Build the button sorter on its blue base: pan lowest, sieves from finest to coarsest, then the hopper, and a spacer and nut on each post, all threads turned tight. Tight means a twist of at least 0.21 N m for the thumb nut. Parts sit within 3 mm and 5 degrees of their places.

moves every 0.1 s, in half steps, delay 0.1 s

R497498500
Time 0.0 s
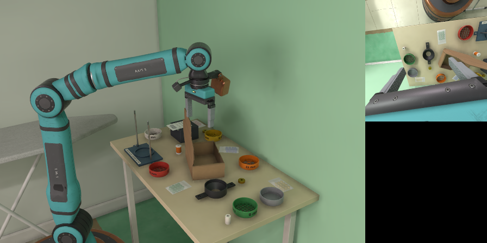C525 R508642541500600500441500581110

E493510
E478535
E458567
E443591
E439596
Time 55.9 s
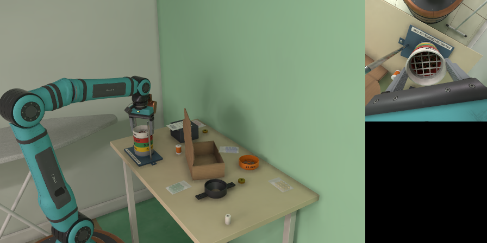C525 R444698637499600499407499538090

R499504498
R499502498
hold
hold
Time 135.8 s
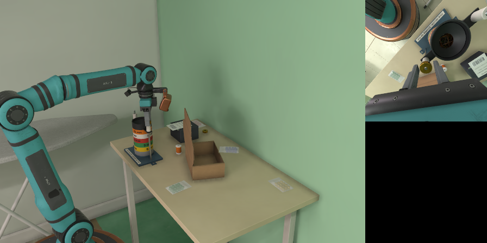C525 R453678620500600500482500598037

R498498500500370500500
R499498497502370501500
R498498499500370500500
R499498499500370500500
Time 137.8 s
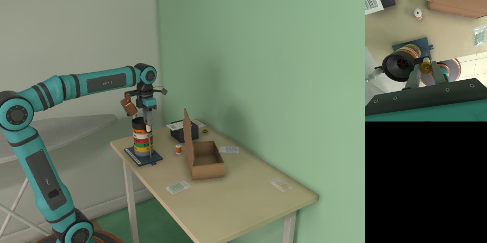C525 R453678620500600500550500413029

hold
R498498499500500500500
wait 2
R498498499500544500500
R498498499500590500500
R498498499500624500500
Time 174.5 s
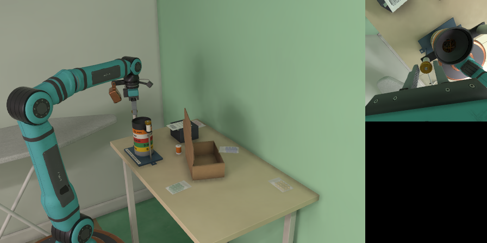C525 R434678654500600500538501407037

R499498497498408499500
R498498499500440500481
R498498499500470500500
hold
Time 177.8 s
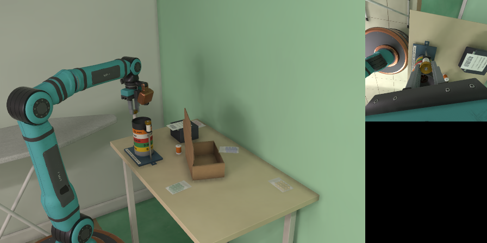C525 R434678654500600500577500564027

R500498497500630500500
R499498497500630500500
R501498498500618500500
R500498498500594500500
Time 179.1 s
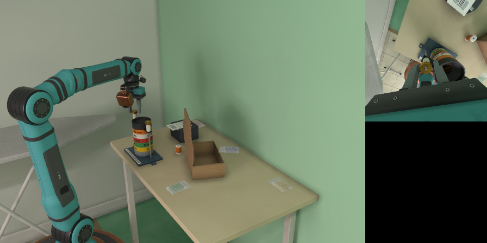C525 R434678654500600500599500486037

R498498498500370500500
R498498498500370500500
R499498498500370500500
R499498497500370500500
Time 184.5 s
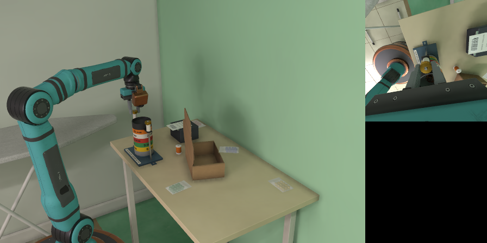C525 R434678654500600500590500545028

R500498500500616500500
R501498498500616500500
R500498498500594500500
R500498498500566500508
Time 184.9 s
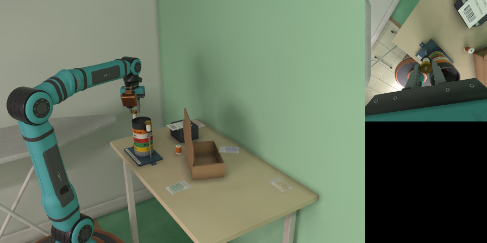C525 R434678654500600500598500479028

R500498498500536500500
hold
hold
hold
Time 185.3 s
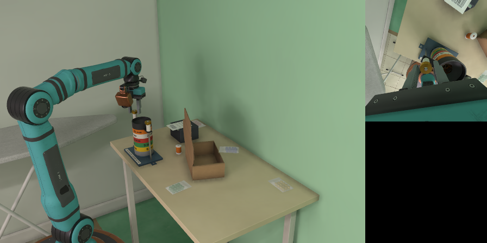C525 R434678654500600500593500464037

hold
R499498498500462500500
R499498498500424500500
R499498498500394500500
R498498498500388500500
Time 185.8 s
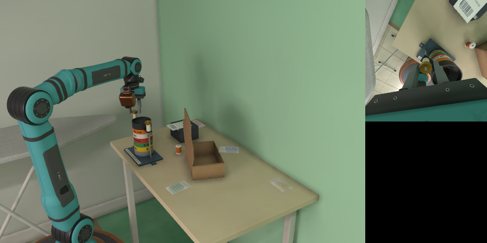C525 R434678654500600500600500499037

R498498498500388500500
R498498498500392500500
R499498497500412500500
R498498499500438500481
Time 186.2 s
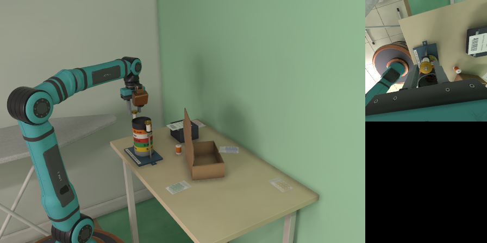C525 R434678654500600500579500561037

R498498499500468500500
hold
hold
hold
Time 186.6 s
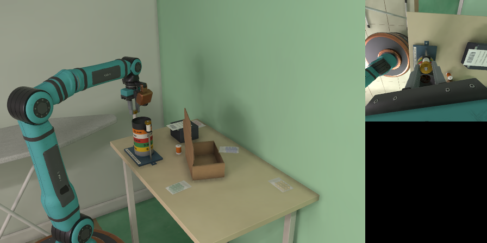C525 R434678654500600500570501571029

hold
R499496499501532499500
R499496499501560499500
R499498499500558500500
hold
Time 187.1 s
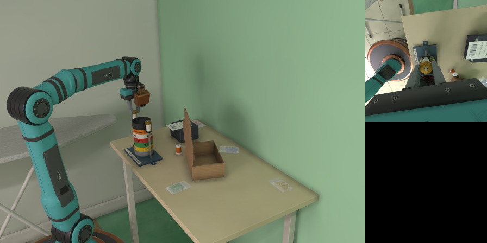C525 R434678654500600500586500551028

R499498497
hold
hold
R499498497500502500518
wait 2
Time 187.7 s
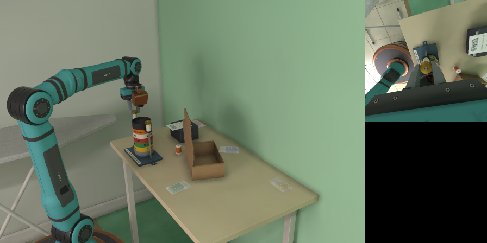C525 R434678654500600500587500549041

hold
R501486498500498500500
R503466495500494500500
R509448484500474500500
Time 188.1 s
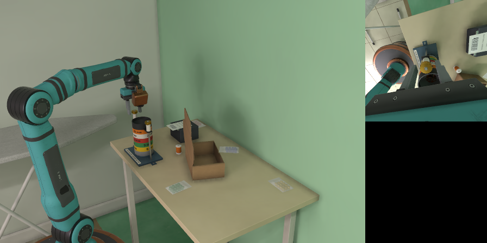C525 R434677654500600500587500549045

R519440467500442500500
R529450452500412500500
R537464442500396500500
R538480441500390500500
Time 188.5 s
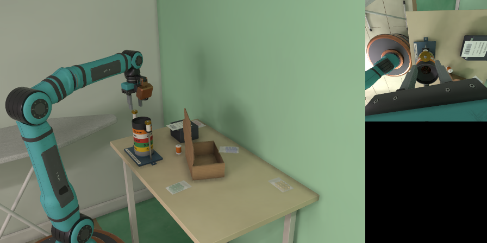C525 R438668648500600500563500577045

R537490441502388499500
R537496441502388499500
R534500439500388500500
R533504441500386498500
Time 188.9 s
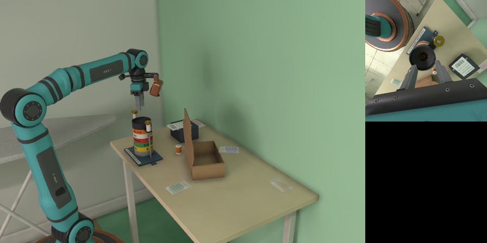C525 R445667638499600500500500600045

R529510442500384498500
R526516443501382498500
R521524443500382500500
R519530447500388500500
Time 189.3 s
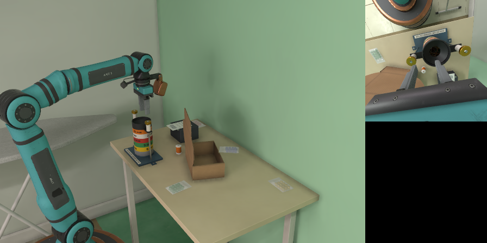C525 R450669628500600500434500575045

R515532455500404500500
R511532466499428498500
R504528480499460498500
R501526491
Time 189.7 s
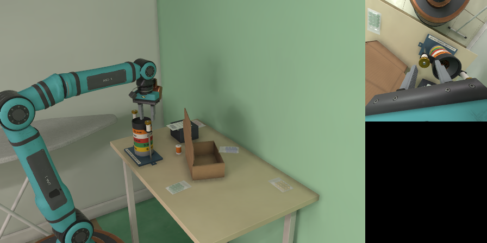C525 R453675621500600500404500528045

R499518498
R500510500500500500473
R498504499
hold
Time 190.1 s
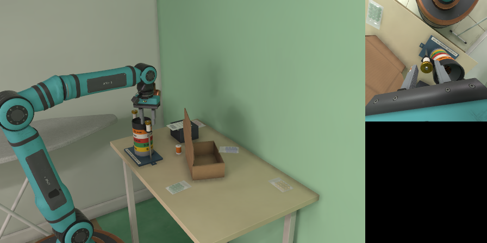C525 R453678620500600500403500525028

hold
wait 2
R499500498500546500500
R499500498500590500500
R499500498500626500500
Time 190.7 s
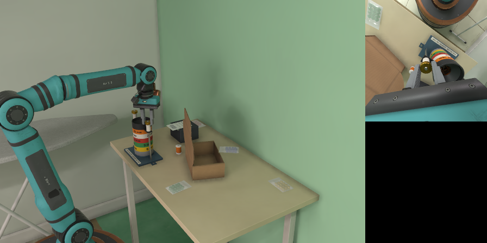C525 R453678620500600500407500538028

R499500498500632500500
R499500498500634500500
R500500497500634500500
R499500497500634500500
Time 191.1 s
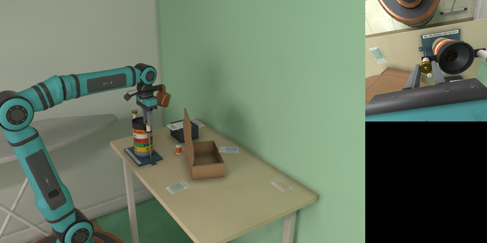C525 R453678620500600500462500592028

R501500498500634500500
R500498498498636500500
R498498498498634500500
R497498499500632500500
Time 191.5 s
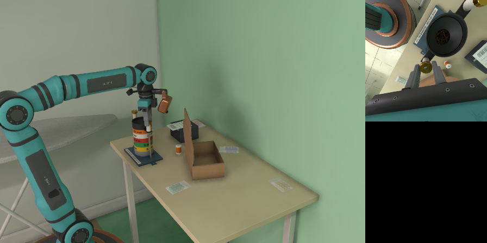C525 R454679620500600500542500591028

R497498499500632500500
R497498500500632500500
R499498502500634500500
R500498500500634500500
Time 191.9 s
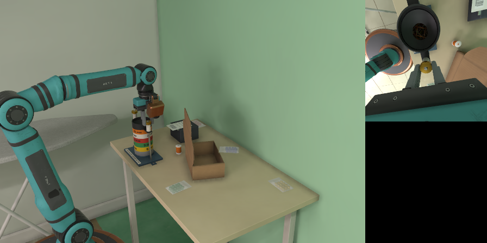C525 R453679620500600500594500533030

R500498500500634500500
R500498498500620500500
R500498498500578500500
R499498498
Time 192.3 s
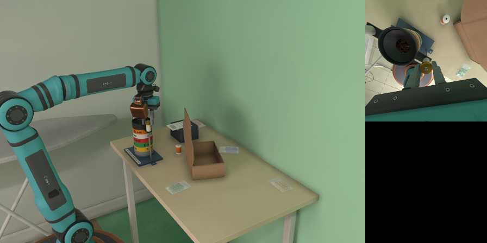C525 R453679620500600500590500457030

hold
R499498498500502500500
hold
hold
R499498498500502500516
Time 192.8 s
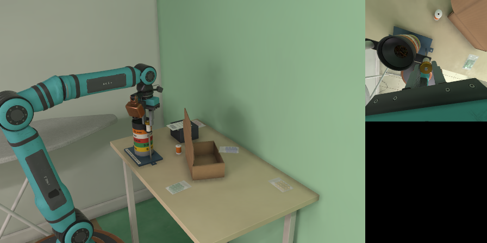C525 R453679620500600500587500450029

hold
hold
hold
R499492498
R499472498
